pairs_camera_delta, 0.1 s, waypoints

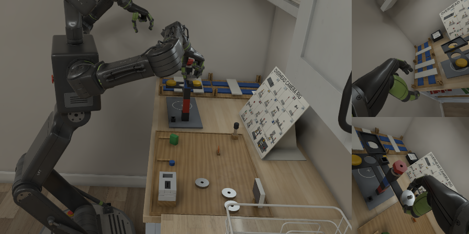R 64 -178 1465, -5 91 42, 83 -19 53, 42, tips 15 19 124, 24 76 125, 6 75 125, -10 43 56, -22 42 51. L -169 -459 1777, 11 85 52, -93 27 -26, 60, tips 15 -10 124, 24 -84 126, 6 -85 126, -10 -40 66, -21 -39 59. Base. Camera 1667, 5 -89 -46

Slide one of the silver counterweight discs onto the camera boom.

R: position x=+0 y=+2 z=+1 rotation rx=+0.3 ry=+0.2 rz=-1.1 grip=-15 thumb thumb_x=+2 thumb_y=+22 thumb_z=-5 index index_x=-2 index_y=-12 index_z=-3 middle middle_x=+0 middle_y=-11 middle_z=-3 ring ring_x=+0 ring_y=+0 ring_z=+0 little little_x=+0 little_y=+0 little_z=+0 | L: position x=+0 y=+0 z=+1 rotation rx=+0.0 ry=-0.2 rz=+0.1 grip=-1 thumb thumb_x=+0 thumb_y=+0 thumb_z=+0 index index_x=+0 index_y=+0 index_z=+0 middle middle_x=+0 middle_y=-1 middle_z=+0 ring ring_x=+0 ring_y=+0 ring_z=-1 little little_x=+0 little_y=+0 little_z=-1 | base forward=+0 left=+0 turn_left=+0.0
